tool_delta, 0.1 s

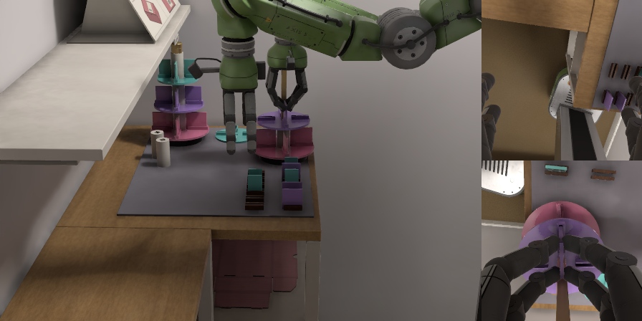R 102 563 1759, -2 100 4, -100 -2 -7, 0, tips 18 -7 146, 18 7 146, -18 7 147, -18 -7 146. L -7 489 1350, 0 100 0, -6 0 100, 126, tips 18 74 147, 18 -74 147, -18 -74 147, -18 74 147. Base. Camera 721, 0 37 93, 100 1 0

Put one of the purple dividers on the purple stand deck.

R501500501t500513493i500481490m500481490r500519490 L500500500 B500500500
